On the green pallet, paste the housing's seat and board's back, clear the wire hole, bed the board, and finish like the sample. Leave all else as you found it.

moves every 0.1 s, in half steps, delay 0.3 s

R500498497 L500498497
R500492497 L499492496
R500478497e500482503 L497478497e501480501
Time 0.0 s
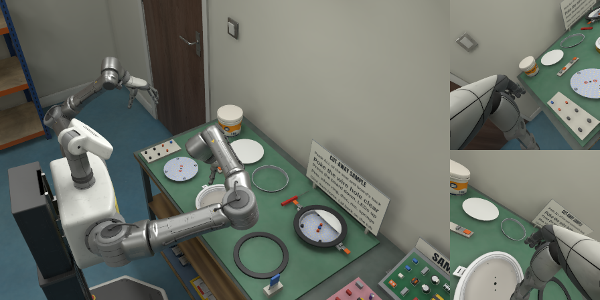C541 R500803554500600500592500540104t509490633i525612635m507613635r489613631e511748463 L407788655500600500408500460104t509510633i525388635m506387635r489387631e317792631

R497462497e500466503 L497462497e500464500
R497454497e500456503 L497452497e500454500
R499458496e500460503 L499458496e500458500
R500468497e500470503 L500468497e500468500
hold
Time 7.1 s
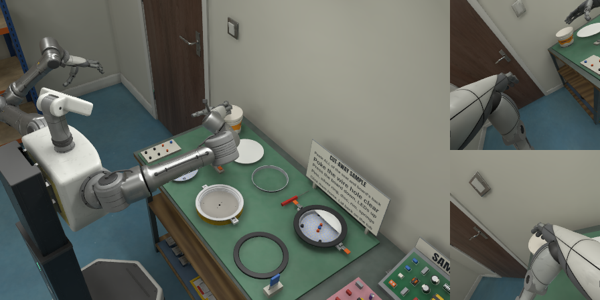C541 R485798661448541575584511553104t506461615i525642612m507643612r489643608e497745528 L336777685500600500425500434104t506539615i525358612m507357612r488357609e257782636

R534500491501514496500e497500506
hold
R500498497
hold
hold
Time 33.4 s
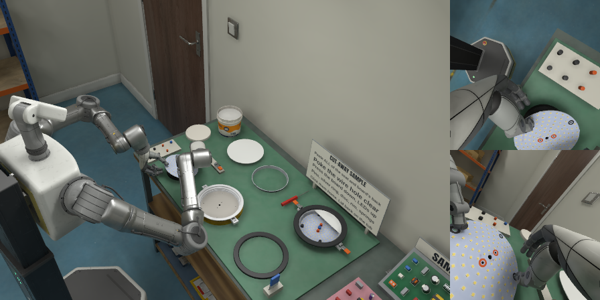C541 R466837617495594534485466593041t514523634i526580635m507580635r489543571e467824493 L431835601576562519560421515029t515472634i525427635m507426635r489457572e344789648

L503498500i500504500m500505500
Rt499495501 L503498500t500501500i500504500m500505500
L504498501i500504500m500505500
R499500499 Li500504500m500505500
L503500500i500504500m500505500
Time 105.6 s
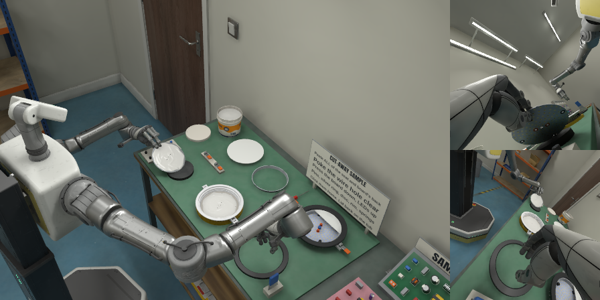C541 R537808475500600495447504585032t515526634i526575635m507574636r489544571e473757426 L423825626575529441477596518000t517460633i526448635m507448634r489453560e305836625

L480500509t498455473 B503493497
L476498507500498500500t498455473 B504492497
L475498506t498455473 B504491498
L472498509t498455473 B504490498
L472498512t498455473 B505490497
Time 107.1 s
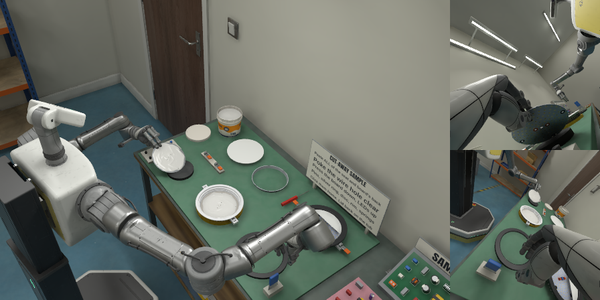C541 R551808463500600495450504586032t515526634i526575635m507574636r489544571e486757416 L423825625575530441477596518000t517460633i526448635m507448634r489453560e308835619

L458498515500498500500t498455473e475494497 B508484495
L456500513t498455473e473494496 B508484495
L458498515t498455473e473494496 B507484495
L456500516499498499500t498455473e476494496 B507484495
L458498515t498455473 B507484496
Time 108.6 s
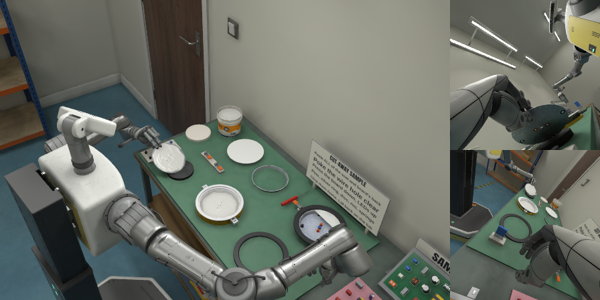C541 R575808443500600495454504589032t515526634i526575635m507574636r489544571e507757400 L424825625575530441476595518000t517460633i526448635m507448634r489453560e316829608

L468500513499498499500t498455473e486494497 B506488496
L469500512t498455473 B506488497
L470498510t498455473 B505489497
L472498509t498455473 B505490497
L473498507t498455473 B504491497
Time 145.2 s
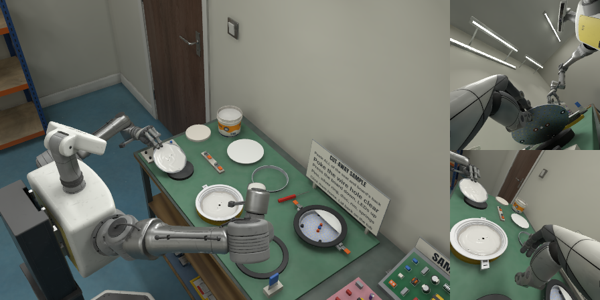C541 R526810523502598517511482598043t514521634i526580636m507580635r489543571e514721414 L425825625574529440477596518000t517460633i526448635m507448634r489453560e327825599

L515442484530526518500t498455473
L520452483537532522500t498455473
L522454483540534525500t498455473
L521454481540534525500t498455473
L522454480540534525500t498455473e554414556
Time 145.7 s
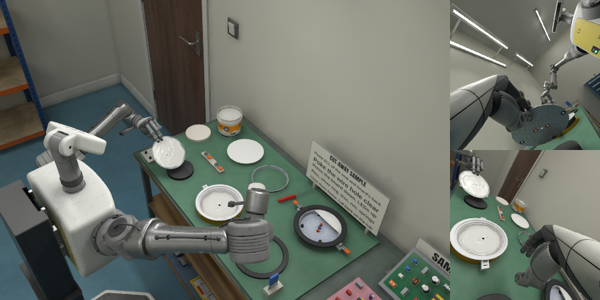C541 R526809523502598517511482598043t514521634i526580636m507580635r489543571e514720414 L427812622564544437472590534000t517460633i526448635m507448634r489453560e330821603

L521454479541534524500t498455473e558412552
L520458477541536521500t498455473e567422540
L518466476541538515500t498455473e570436529
L517470477541538509500t498455473e561426526
L513476479541540504500t498455473e543412525
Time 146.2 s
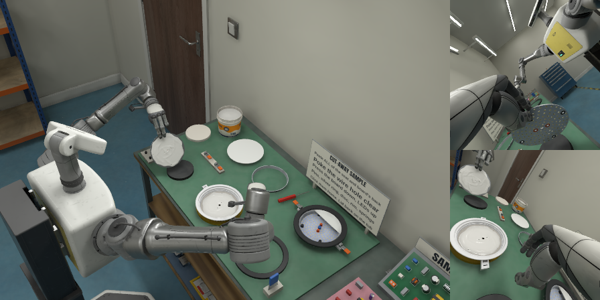C541 R526810523502598517511482598043t514521634i526580636m507580635r489543571e514720414 L432802618531577445471563572000t517460633i526448635m507448634r489453560e343800618

L508482477541542498500t498455473e530410521
L505488477540542494500t498455473e524416515
L505492477538542490500t498455473e520420511
L504496479537544488500t498455473e516424507
Re504502507 L501496479535544487500t498455473e513424504
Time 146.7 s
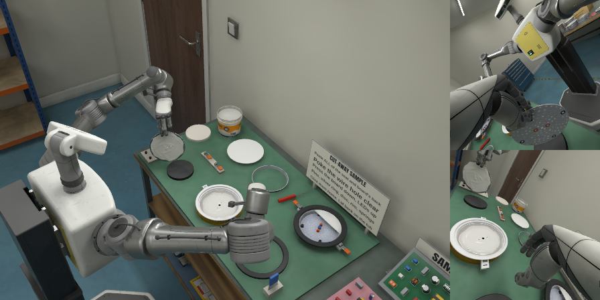C541 R526810523502598517511482598043t514521634i526580636m507580635r489543571e514720414 L435797613509595471499529596000t517460633i526448635m507448634r489453560e356779625

L501496479535544487500t498455473e513432501
L501498479537544485500t498455473e511446500
R499498499 L501498479537544485500t498455473e513462498
L504500476534544486500t498455473e514466497
L510504470532544484500t498455473e514472497
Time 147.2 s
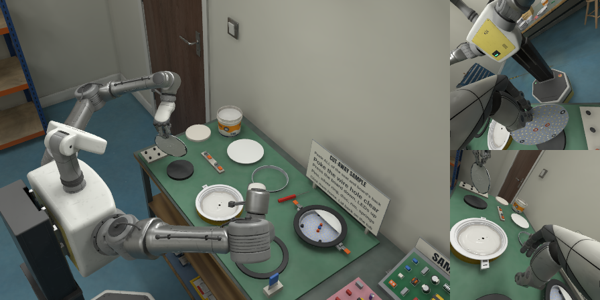C541 R526810523502598518511482598043t514521634i526580636m507580635r489543571e514720414 L436796609514599501539494592000t517460633i526448635m507448634r489453560e358759627

L519506460530544481500t498455473e523486497
L529512447524544479500t498455473
L543520436518546476500t498455473
L553524429514544472500t498455473
L560526422508542472500t498455473
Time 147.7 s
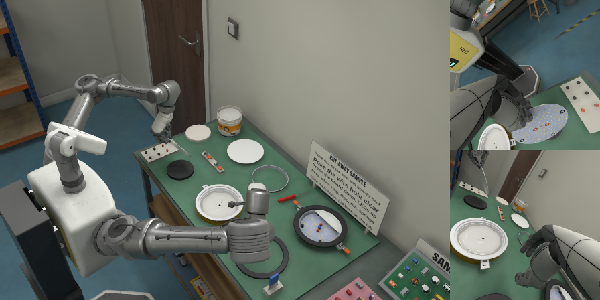C541 R526810523502598518511482598043t514521634i526580636m507580635r489543571e514720414 L440797603533592522568461562000t517460633i526448635m507448634r489453560e361750627

L561528420505542472500t498455473
L564530420505542472500t498455473
L564530420505542472500t498455473
L564530420505542472500t498455473
L563528424504540473500t498455473e555560475
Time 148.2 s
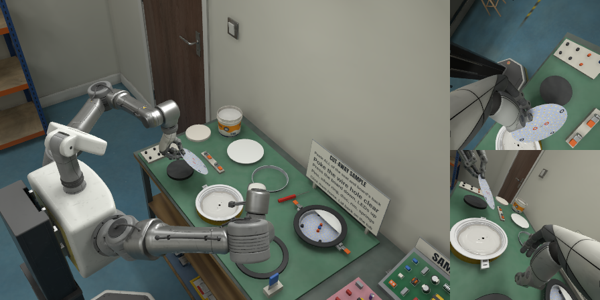C541 R526810523502598518511482598043t514521634i526580636m507580635r489543571e513720414 L456803584561578513574438527000t517460633i526448635m507448634r489453560e374759625

L560528427503538475500t498455473e548564474
L550524440503532477500t498455473
L535516459503522483500t498455473
L517508477501512490500t498455473
L506502491t498455473
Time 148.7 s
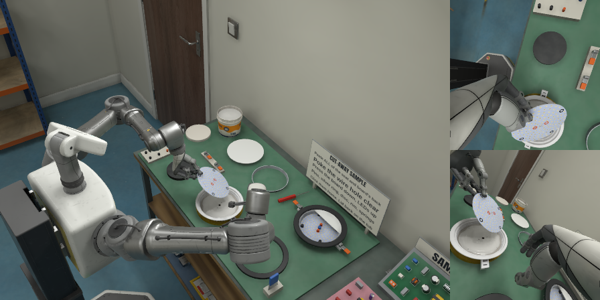C541 R526810522502598518511482598043t514521634i526580636m507580635r489543571e513720414 L474811562578562490562422497000t517460633i526448635m507448634r489453560e388773620

Lt498455473
Lt498455473
Lt498455473
Lt498455473
L496500501500500497500t498455473i492522487
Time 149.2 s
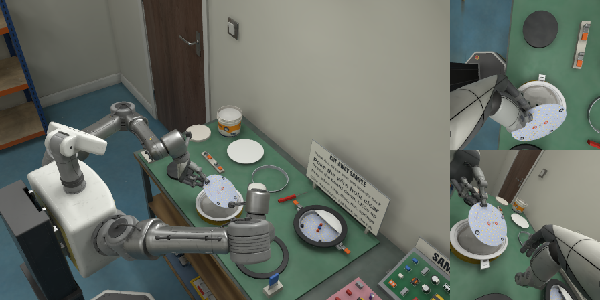C541 R526810522502598518511482598043t514521634i526580636m507580635r489543571e514720414 L480813555581556482555417490000t517460633i526448635m507448634r489453560e392777617

L496510501500500494500t498455473
L493524501501500493500t498455473
L493542501503502489500t498455473
L493554501501502484500t498455473
L493556501t498455473
L494548503500500494500t498455473
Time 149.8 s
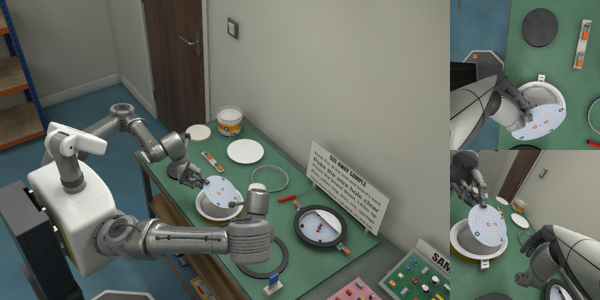C541 R526810522502598518511482598043t514521634i526580636m507580635r489543571e514720414 L480815556583554482553416489000t517460633i525448635m507448634r489453560e390780618

L497534500t498455473
L499522499500500497500t499462481i494518490m498515490
Lt498485495i498507497m499506497
L499500499501500501500t500501500i501500500m501500500
L500496500501500504500i500499500m500499500
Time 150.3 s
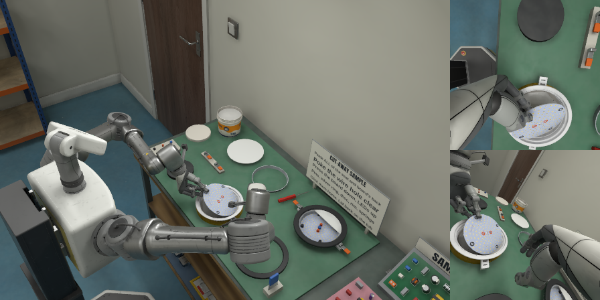C541 R526810523502598518511482598043t514521634i526580636m507580635r489543571e514720414 L479828556586548482546412488000t517460633i525448635m507448634r489453560e385791617

L501496499500500506500
L503494500500500506500t500499499i499499499m500499499
L503492500501500504500t500501499i500498499m500498499
L504492499501500504500t499505500i501491500m500491500r500501503
L503494497501500507500t499508500i502485500m500485501r500501505
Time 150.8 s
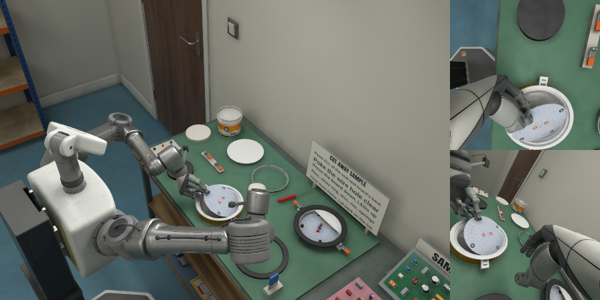C541 R526810522502598518511482598043t514521634i526580636m507580635r489543571e514720414 L480829556585549482548413488000t516463634i526446635m507446635r489453560e386790616

L501494499t499506501i500488501m500489501r500501506
L501494499501500504500t500501501r500501506
L501494499501500504500t500498501r500502505
L500496500501500504500i499501500r500502504
L497496500501500507500e510500496
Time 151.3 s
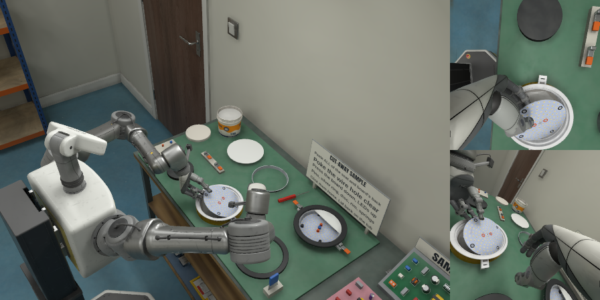C541 R526810522502598518511482598043t514521634i526580636m507580635r489543571e514720414 L481828556583554483552416487021t515470634i527432635m507432635r489454565e390787616

L494498500503500511500m500500501e516492496
L493500501503500514500
L493500501503500517500
L493500501504500518500
L492504500506500520500m500500499
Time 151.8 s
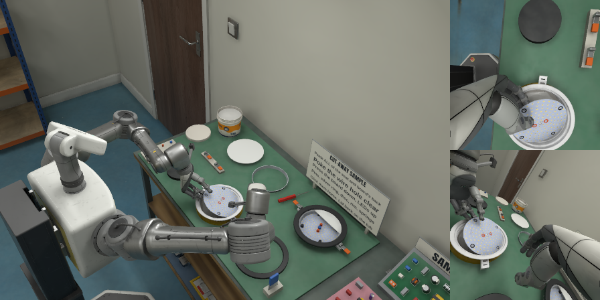C541 R526810523502598518511482598043t514521634i526580636m507580635r489543571e514720414 L481828555579559483557419485020t516468635i525431635m507431635r489457571e393786615

L493508501506500520500
L496510501504500518500
L497510500504498516500
L496510499503498514500i501501500
L490504502503500511500
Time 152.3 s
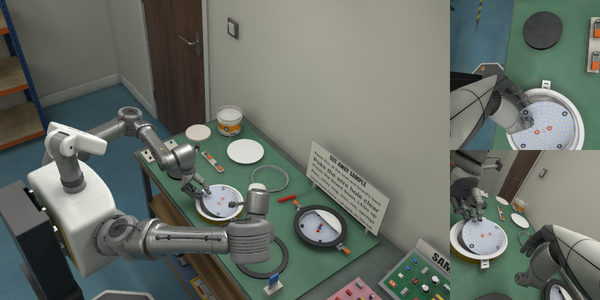C541 R526810522502598518511482598043t514521634i526580636m507580635r489543571e514720414 L479830556568572486570431482020t516468635i525431635m507431635r489457571e399780613

L484498504501500507500
L479490504501500504500i499500500m500499501
L473480505501500504500
L462460507
L453444510
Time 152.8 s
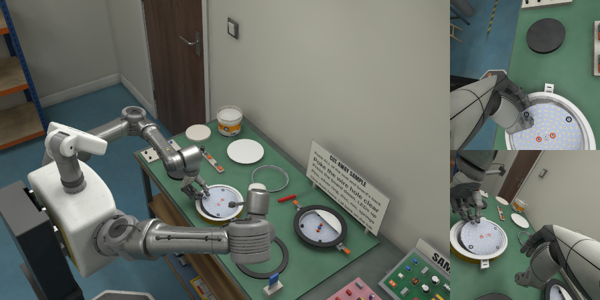C541 R526810522502598518511482598043t514521634i526580636m507580635r489543571e514720414 L478832556559580489577440481019t516468635i526432635m507432635r489457571e403778611

L458446509
L469460506
L483478503
hold
hold
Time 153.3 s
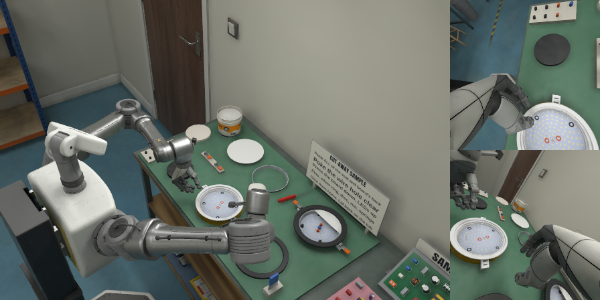C541 R526810522502598518511482598043t514521634i526580636m507580635r489543571e514720414 L468822558558581489578441481020t516468635i525432635m507431636r489457571e398771616

hold
hold
Rt501508500i500510500m500504501r500500501
Rt505529498i502533496m500523503r500497514
Rt510555488i503556483m499547499r497522549
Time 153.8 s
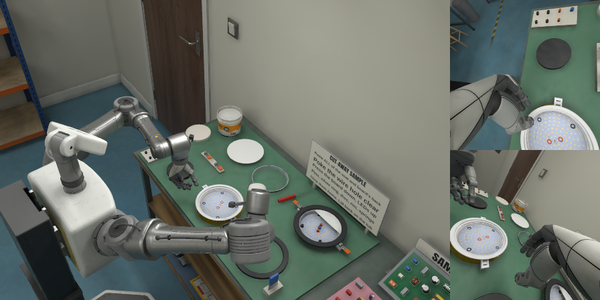C541 R526810522502598518511482598043t514521634i526580636m507580635r489543571e514720414 L466819559558581489579441481020t516468635i525432635m507431636r489457571e397770616

Rt514569470i502555475m498563485r493577553
Rt512554468i500534479m497556474r492609516
Rt507528478i500514489m498528483
Rt502509492i500506494m499509492r499534481
Rt500499500i497495505m500495505r500506495
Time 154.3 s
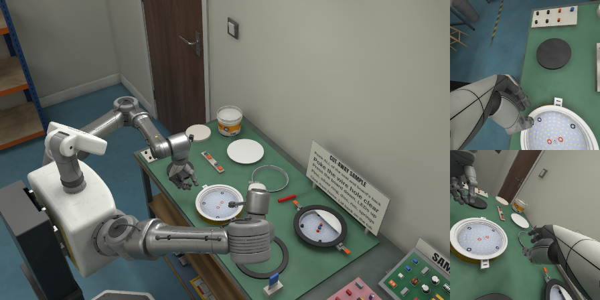C541 R526810522502598518511482598039t526587617i529643616m506641629r484594631e514720414 L466819559558581489579441481020t516468635i525432635m507431636r489457571e397770616

Rt498488502i490463524m499457519r501478513
Rt496471497i489427529m500407503r504428516
Rt493452486i495417515m502403462r507401479
Rt495458484i501443501m503443448r506426445
Ri503466495m502484467r504470453
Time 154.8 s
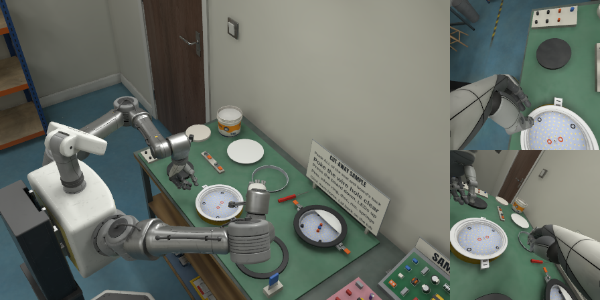C541 R526810522502598518511482598014t529597603i521627628m504627633r482634622e514720414 L466819559558581489579441481020t516468635i525432635m507431636r489457571e397770616

Ri500489498m501497490
Rt500496498i500496499m500499495r500500493
Rm500500496
Ri500498500 Lt499503501i500494502m499503498
Lt497515502i498480503m499515486
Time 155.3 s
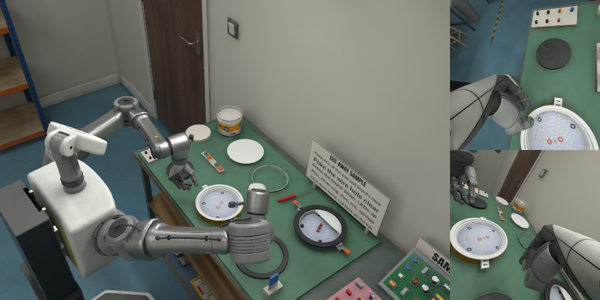C541 R526810522502598518511482598000t523549587i519553635m507547584r490543576e514720414 L466819559558581489579441481020t516468635i525432635m507431636r489457571e397770616

Ri500499500 Lt495530501i495467501m499522466
Lt494535498i495466497m500515458
Lt496526496i494477496m501504468
Li495490497m501501483
Li497497499
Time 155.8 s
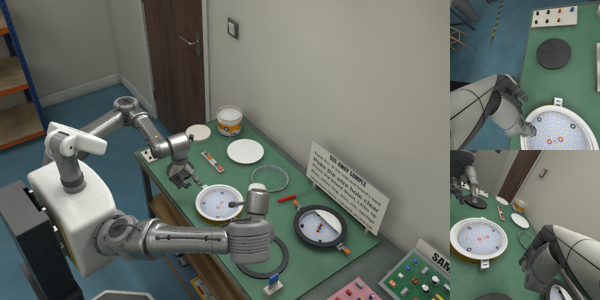C541 R526810522502598518511482598000t522547587i519551634m507547581r489544571e514720414 L466819559558581489579441481046t512491637i522404638m505452608r489457571e397770616

Lm500500495
Lt500501500
R496498501 Lt501496501i500502501
R489502509500502500500 L493494504500494503500t501492501i500505501m500500499
R478510520500504500500 L487488513499486507500t502490500i500508501
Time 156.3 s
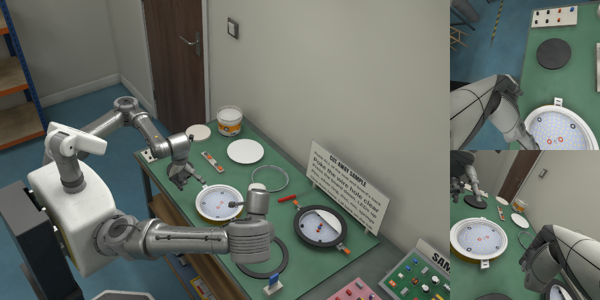C541 R526810522502598518511482598000t522547587i519551634m507547581r489544571e514720414 L466819559558581489579441481073t509509633i516387634m507453582r489457571e397770616

R459522539500506500500 L479480524494472514500t502490500i500509501
R443532556501510499500 L473472536493460521500t502490499i500509500e486450511
R431538564503512497500 L469468543493452524500t502490496i500510499e486436509
R429540567504512499500 L469464546493450524500t502490492i499510495
R427542569504512499500 L469464546492448526500t503491490i500510492
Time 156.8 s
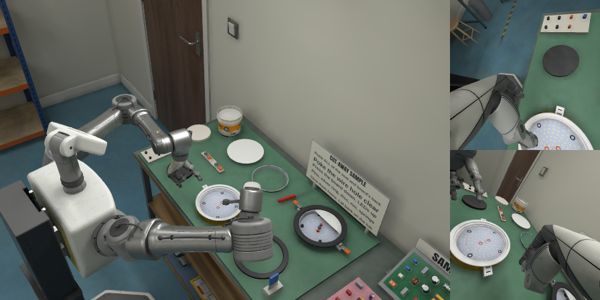C541 R520813528502598517514482597000t522547587i519551634m507547581r489544571e516723418 L463817562553585495585447494055t511497634i516398636m507453580r489457571e396767617

R429540567504512499500 L469466546492448526500t502491492i500509490
R441540554503510500500e515546585 L471470547492448526500t502491496i501509493
R457538539503506500500 L474476547492448523500t502492499i501509497
R476540521501504499500 L476480547490446518500t501495500i501510499
R487542510 L478486545490446516500i501510500
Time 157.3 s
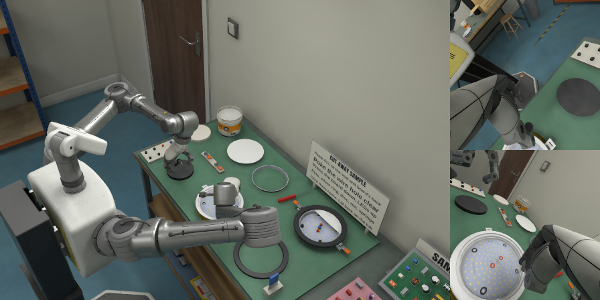C541 R503825546505598519525480595000t522548587i519551634m507547581r489544571e523737438 L455809575531595509587468538029t515480623i516416625m507453580r489457571e390755620

R494540503 L481492545490446513500t500498500i500505500
R496540499 L485496547490444510500t501496500i501505500e458496512
R499536496 L488500547492444506500
R497528492 L488504547492444503500t501495500i500503500
R496524490e503522497 L488506547492444503500t501495500
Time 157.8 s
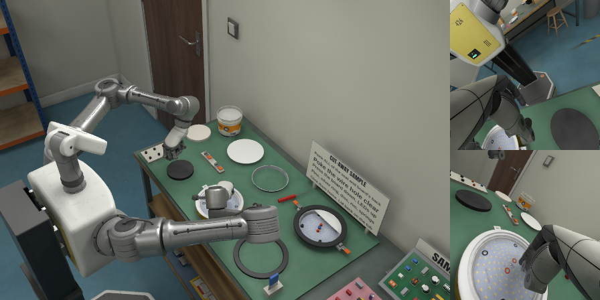C541 R498836551506598519527480594000t522547587i519551634m507547581r489544571e525747449 L449805588511599510561485578016t516473622i518429624m507453580r489457571e380753623

R496524487e503520497 L489506545492444503500t500498500i500503499e451516508
R496530487e501520501 L491512550492444503500t500493498i501509497m500500498r500500498
R497536489 L491516555493444501500t500499500i500501500m500499500r500500501
L492522562494446500500i500497501r500500501
R499536493i501495498 L491526567494446500500i499496501m500500502
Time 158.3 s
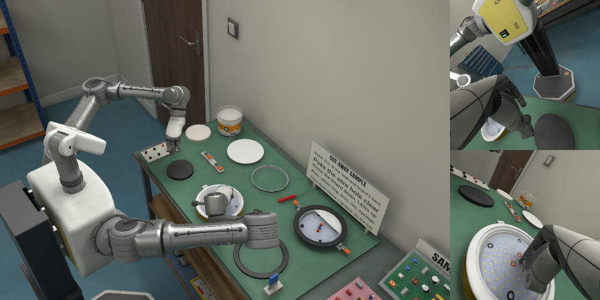C541 R498840549507598521527478594000t522547587i518555635m507547581r489544571e526753448 L445806600503600505513494599007t517467622i518433623m507453580r489457571e367753626

R500536494i501493498 L492530571496448501500
Ri501494498 L492534576497450500500
Ri501492497 L491542586500450500500
Ri501493498 L490550593500450500500e473514502
L488552598500450500500e477512500
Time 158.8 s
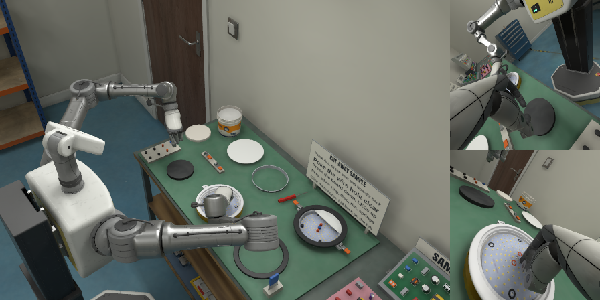C541 R497840549507597523527476593000t522547587i518556636m507547581r489544571e526754447 L443813618500600500464500593007t517466622i518433624m507453581r489457571e354756627

L490554599503450500500
Ri501493498 L491550595503452500500
L491548584503458500500
Ri501492497 L495536562503468500500
Ri501491497 L498522540503480500500
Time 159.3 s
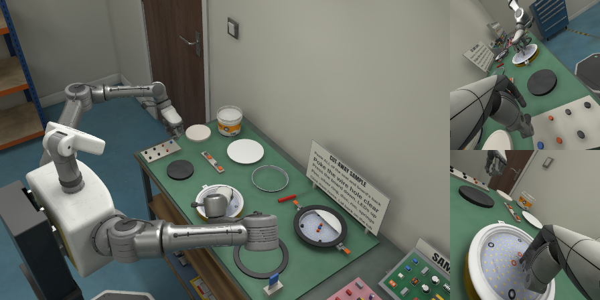C541 R498840549507597523527476593000t522547587i518555635m507547581r489544571e526754447 L439827643499600499426500567007t517466622i518433624m507453581r489457571e347761627

Ri502490496 L500510517503490500500
Ri502489496
R499528496
R500516500
R501500504i502488495
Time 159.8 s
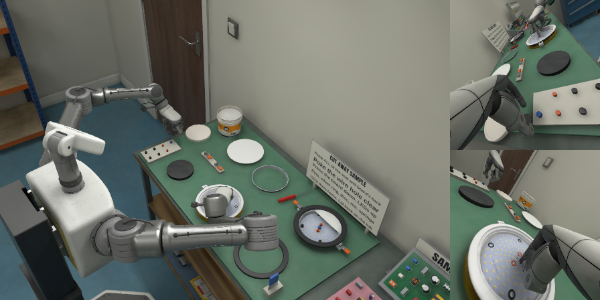C541 R498840549507597523527476593000t522547587i518555635m507547581r489544571e526754447 L438834655499600500413500550007t517466622i518433624m507453581r489457571e346765627

R501480507i502489496
R501452504i502492496e496450507
R500430500i500501500e494438497
R497440497i499503501e493450499
R497462497i498506503e496468499
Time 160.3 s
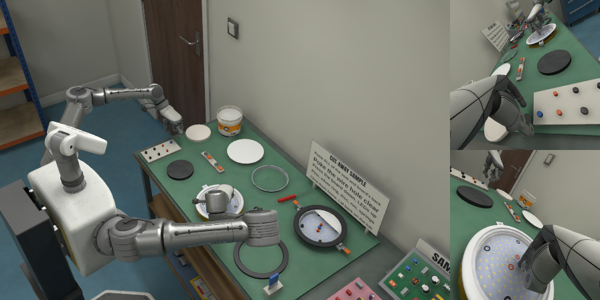C541 R498838551506598520527479594000t522547587i520544632m507547581r489544571e525752448 L439834656499600500413499550007t517466622i518433624m507453581r489457571e346764627

R500482497i499504502e499482499
Ri499504502
R500498497i500503501
hold
hold
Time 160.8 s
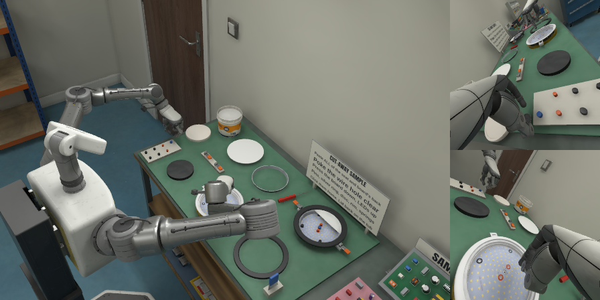C541 R498827551506598520527480594000t522547587i519549634m507547581r489544571e524740447 L438834656499600500413499550007t517466622i518433624m507453581r489457571e345764627

hold
R501500499
L501498496
hold
R500500497
hold
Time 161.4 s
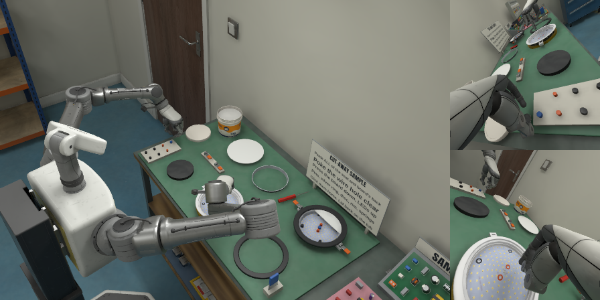C541 R498827551506598520527480594000t522547587i519552635m507547581r489544571e524740447 L438834655499600500413499550007t517466622i518433624m507453581r489457571e345764627

hold
L491510492500500497500
L484522487499500496500
L481530487497500494500
L483530489e493512499
L490526493
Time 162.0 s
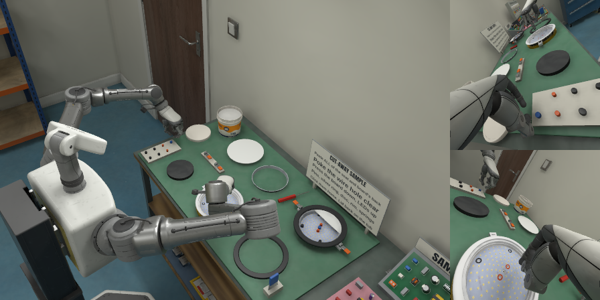C541 R498827551506598520527480594000t522547587i519552635m507547581r489544571e524740447 L438836654500600500413500550007t517466622i518433624m507453581r489457571e345765627

L497520494499500499500
L500516497
L499510499t500499500i500502500
L497508497t501496500i501504500
hold
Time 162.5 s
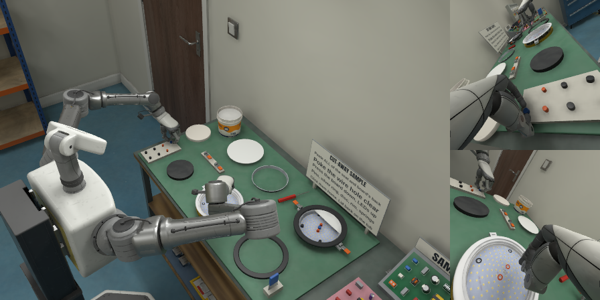C541 R498827551506598520527480594000t522547587i519552635m507547581r489544571e524740447 L435843653503600498414504550007t517466622i518433624m507453581r489457571e342767626

Li500504501
Lt501497501i500503501
Lt500500501i499500500
Lt500497499i500502499m500500498r500500498
L497508500t500494498i501506497m500500496r500500497
R500498497 Lt500494498r500500497
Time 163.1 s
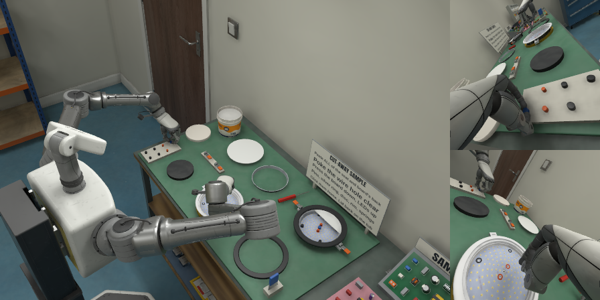C541 R498827550506598520527479594000t522547587i519552635m507547581r489544571e524740447 L435843653503600498414504550001t518463622i519436623m507453580r489457571e342768626

R507500490504500499500 L497502497t500495499m500500497r500500497
R517502477507500499500 L497496497t500495499m500500497r500500497
R534506457514500497500 L500490497t500495499m500500497r500500497
R549508439521500496500e500556394 L500484497t500495498i501506498m500500497r500500497
R566512419528500494500e489568366 L499478496t500494498m500500497r500499497
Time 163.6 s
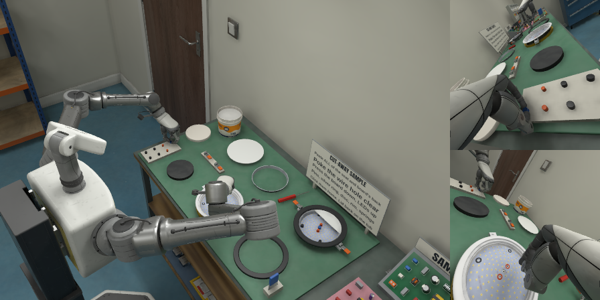C541 R499827550506598521527478594000t522547587i519552635m507547581r489544571e524741446 L435843653503600498414504550000t518461621i519437622m507453576r489457568e342768626

R574514410531500491500e476576353 L499476496
R570516412528500491500e468574365 L501466496t500494499m500500497r500499498
R559516426524500493500 L506460491t500494499r500499498
R543512447517500497500 L517464472t500494498i501506498m500499498
R527508467510500498500 L532472450t500493498i501507498m500499498r500499499
